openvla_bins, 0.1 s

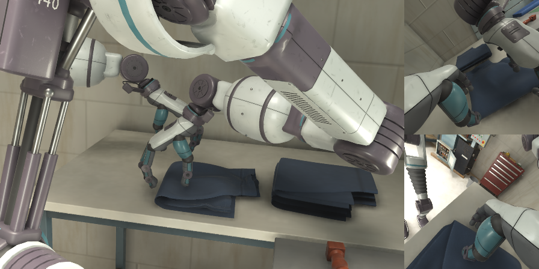R -87 118 1242, 4 97 26, -100 2 8, 62, tips 22 17 153, 30 99 154, 6 100 155. L -73 30 1400, 4 96 26, -100 2 9, 62, tips 21 -17 153, 30 -99 154, 6 -99 154. Base. Camera 500, 6 -96 -27

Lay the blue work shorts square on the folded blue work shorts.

128 130 128 128 128 128 134 128 128 128 128 128 128 128 128 128 128 136 127 128 128 128 132 128 128 128 128 128 128 128 128 128 128 128 128
